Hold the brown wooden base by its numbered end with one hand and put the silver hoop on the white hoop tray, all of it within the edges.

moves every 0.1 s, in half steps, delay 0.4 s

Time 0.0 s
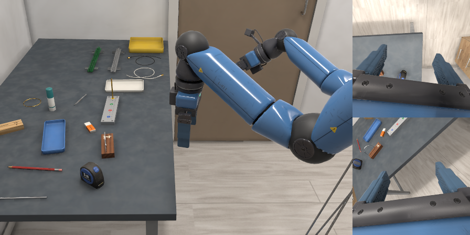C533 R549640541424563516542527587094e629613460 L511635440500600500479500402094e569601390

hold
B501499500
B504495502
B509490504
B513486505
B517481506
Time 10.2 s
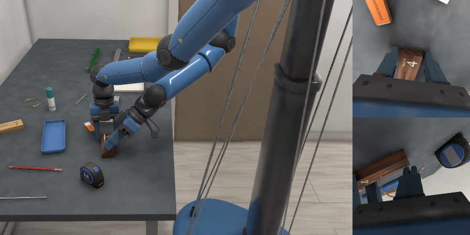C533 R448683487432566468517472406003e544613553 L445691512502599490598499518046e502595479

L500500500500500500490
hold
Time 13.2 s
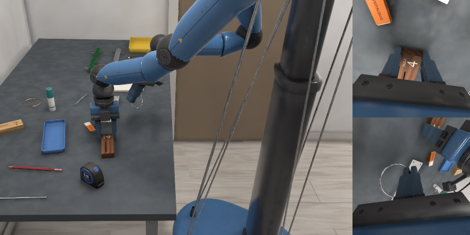C533 R463667540454588488434457439002e569610561 L445691512502599490598499518041e502595479

R483508580488530486500
R484508578486530486500
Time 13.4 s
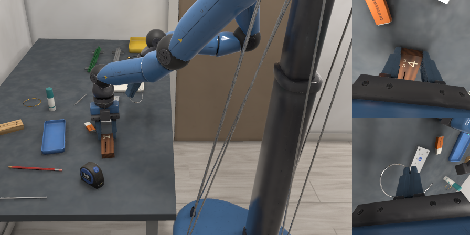C533 R461667550458590489425458449002e567611557 L445691512502599490598499518041e502595479

R486508572487530488500
R488508567485528489500
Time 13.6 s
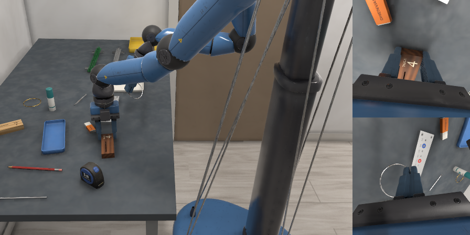C533 R459668559461591489418460460002e562612554 L445691512502599490598499518041e502595479

R490508565484528487500
R488508561484528487500
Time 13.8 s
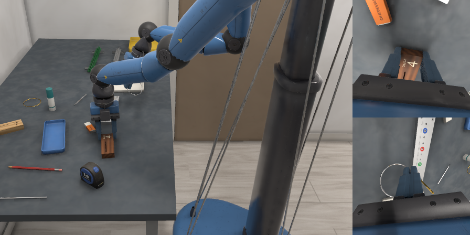C533 R457669568465593488412463472002e556613554 L445691512502599490598499518041e502595479

R488510557483528490500
R490510554483528490500
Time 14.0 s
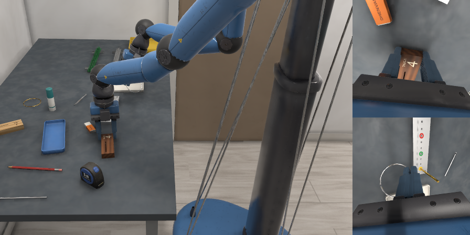C533 R455670576467594487407465484002e551613555 L445691512502599490598499518041e502595479

R490510554482528488500
R489508552482528488500
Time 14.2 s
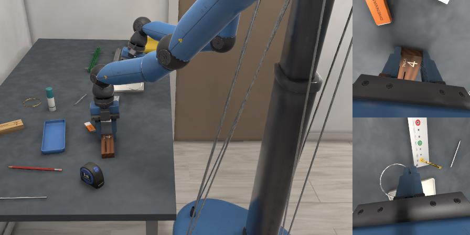C533 R454670583470594484405470497002e545613557 L445691512502599490598499518041e502595479

R486508551483528490500
R482510552483528490500
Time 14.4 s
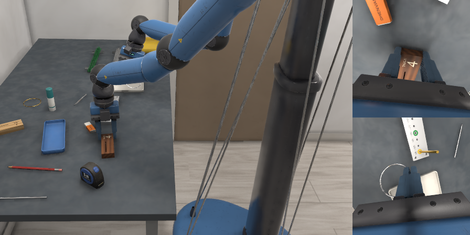C533 R453672589472594480404474509002e540613560 L445691512502599490598499518041e502595479

R481510555484528487500
R477508555485526489500
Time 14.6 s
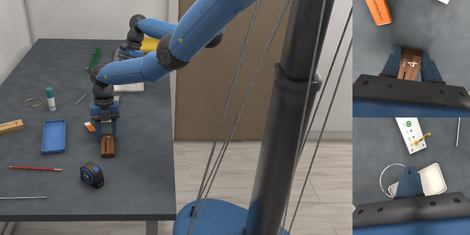C533 R451673595475594476405480522002e534612564 L445691512502599490598499518041e502595479

R475508551487524490500
R479504539491520493500
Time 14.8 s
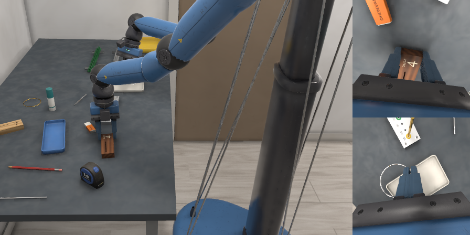C533 R449674601476593472407485533002e529610569 L445691512502599490598499518041e502595479

R486502525494512496500
R494500513499506498500
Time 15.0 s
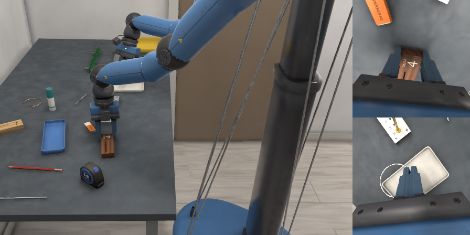C533 R447675607477592469410492544002e524608575 L445691512502599490598499518041e502595479

hold
hold
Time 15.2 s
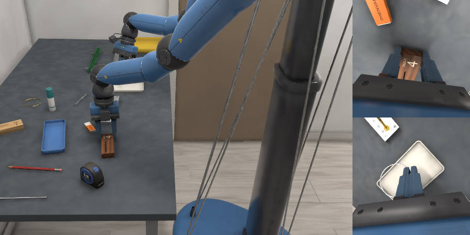C533 R444676612478591466414498552002e518605581 L445691512502599490598499518041e502595479

hold
R500510500
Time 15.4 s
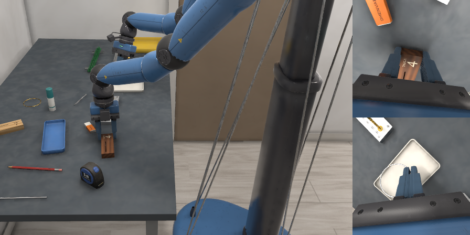C533 R443676615478591465416500555002e515602584 L445691512502599490598499518041e502595479

R498520501501500497500
R496532502505500496500
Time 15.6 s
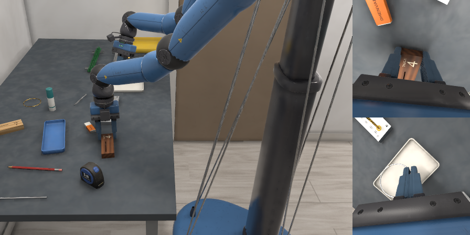C533 R443676615477591466417500555002e515602584 L445691512502599490598499518041e502595479

R498540501507500497500
R500540500506500498500
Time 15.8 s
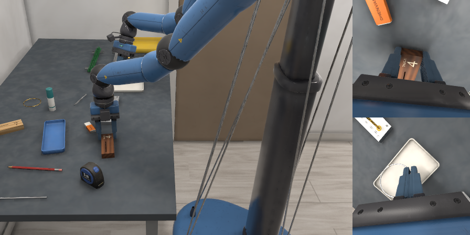C533 R443676615477591466417500555002e515602584 L445691512502599490598499518041e502595479

R498532501
R500524500502500499500
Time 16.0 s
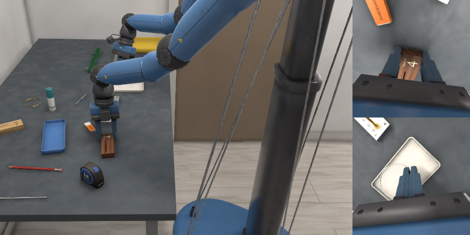C533 R443679615478592467417500555002e514602585 L445691512502599490598499518041e502595479

R502518499
R500512500
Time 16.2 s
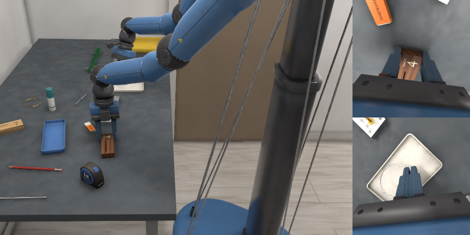C533 R443684615480593469417500555002e512601585 L445691512502599490598499518041e502595479

R500508500
R500504500
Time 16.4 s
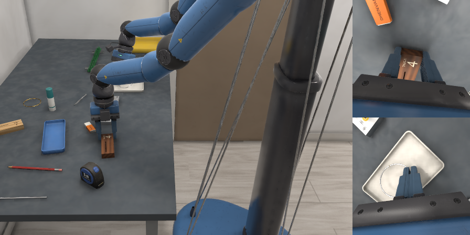C533 R442688615480593470417500555002e510600586 L445691512502599490598499518041e502595479

hold
hold
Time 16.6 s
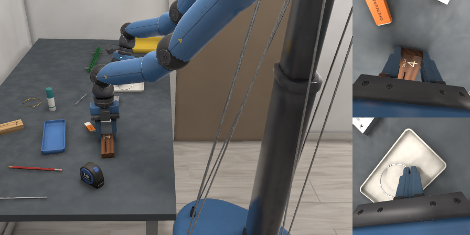C533 R442690615480593470417500555002e510599587 L445691512502599490598499518041e502595479

R500500500500500500513
hold
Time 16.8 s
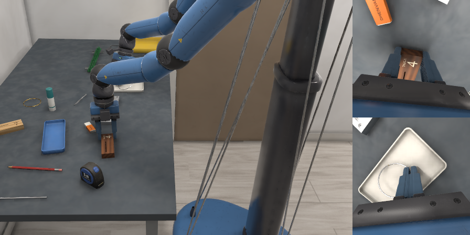C533 R442690615480593470417500555002e509598587 L445691512502599490598499518041e502595479

hold
hold
R500494500 L500500500500500500523
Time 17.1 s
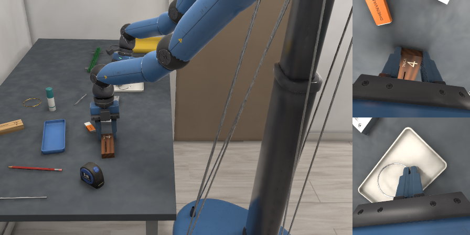C533 R442690615480593470417500555002e509598588 L445691512502599490598499518041e502595479

R500488500
R502474499
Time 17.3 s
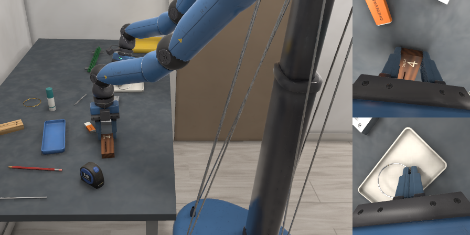C533 R442690615480593470416500555011e509598588 L445691512502599490598499518041e502595479

R503458497
R507442495500500500540
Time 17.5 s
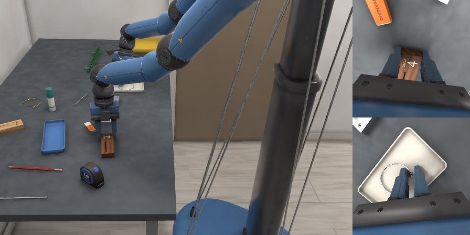C533 R442690615480593470417500555015e509598588 L445691512502599490598499518041e502595479

R511428491500500500540 L500498500
R517418489500500500540
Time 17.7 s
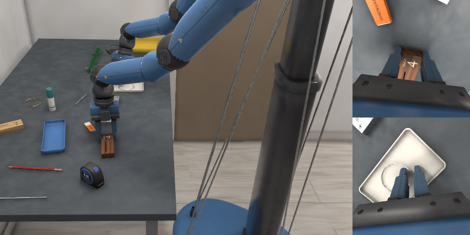C533 R442689615480593470417500555015e509599587 L445691512502599490598499518041e502595479

R519416488499500498540
R517430489497500499540 L500494500
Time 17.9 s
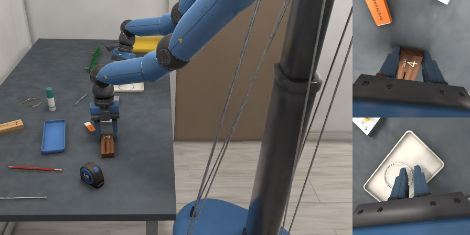C533 R443685615480593470417500555015e512601585 L445691512503599490598499518054e502595479

R512452493498500501540 L500482500
R507474497 L501466502501500502500
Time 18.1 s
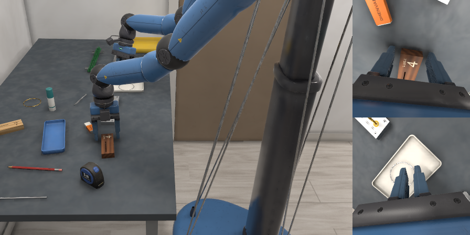C533 R444677614480593470417500555015e516603582 L445691512503599490598499518064e502595479

L501452502
R501498497499498498500 L503440501502502499500
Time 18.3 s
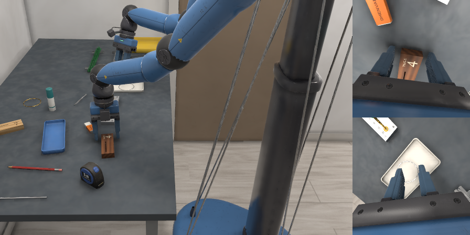C533 R446667613480594471417500555038e519605579 L445691512502599490598499518064e502595479

L506432498
L512430493
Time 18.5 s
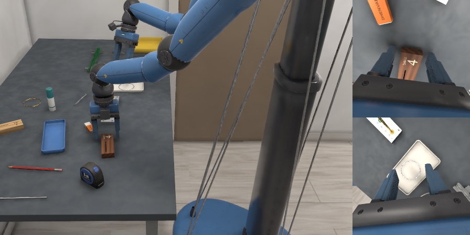C533 R447662612480593470417499556055e521606578 L445689512502599490598500518064e503596478

L521430487500498500500
L523440487
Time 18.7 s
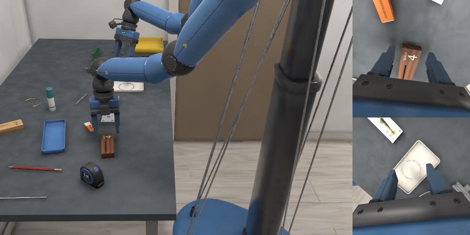C533 R448660612480593470417500556067e521606578 L445684512501600490598500518064e506598476

L517458489
L510476494
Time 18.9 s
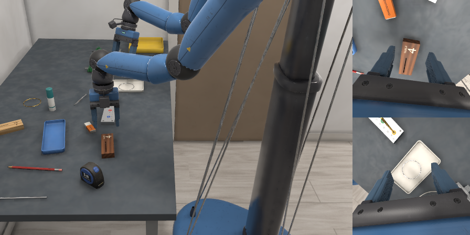C533 R448660612481593470416500555078e521606578 L445676512502600491598500517064e509600474

hold
L502498499
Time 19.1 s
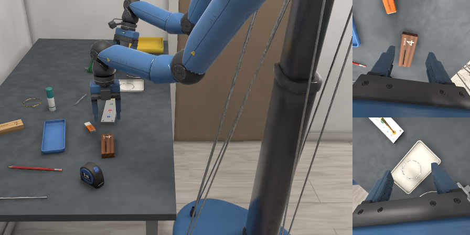C533 R448660612481593470416500555078e521606578 L447669511501600492598500518064e513603472

hold
L500500500
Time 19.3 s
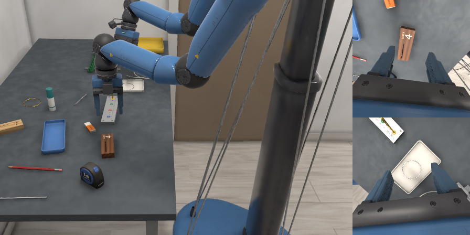C533 R448660612481593470416500555078e521606578 L449664510501600492598500518064e515604470

hold
hold
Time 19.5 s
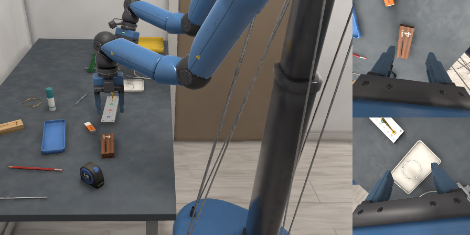C533 R448660612481593470416500555078e521606578 L450663509501600491598500518064e515604470

hold
hold
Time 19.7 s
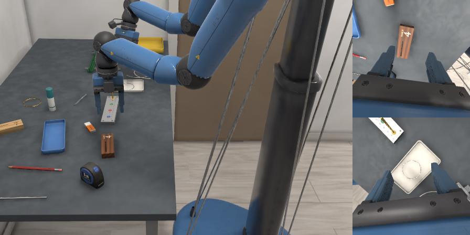C533 R448660612481593470416500555078e521606578 L450662509502600491598500518064e516604470

hold
hold
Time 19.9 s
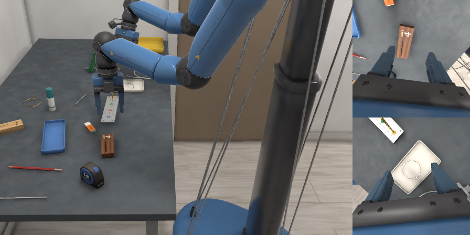C533 R448660612481593470416500555078e521606578 L450663509502600491598500518064e515604470

hold
hold
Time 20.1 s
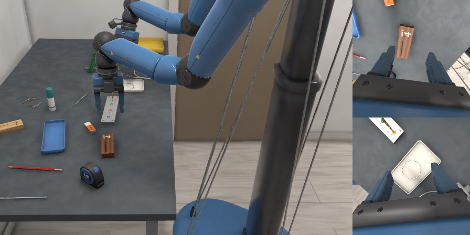C533 R448660612481593470416500555078e521606578 L450663509502600491598500518064e515604470

hold
hold
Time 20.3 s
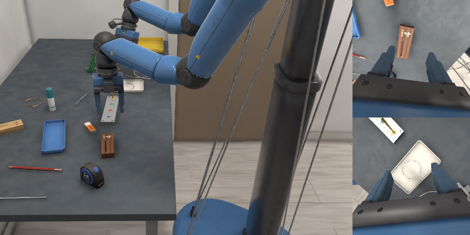C533 R448660612481593470416500555078e521606578 L450663509502600491598500518064e515604470

done
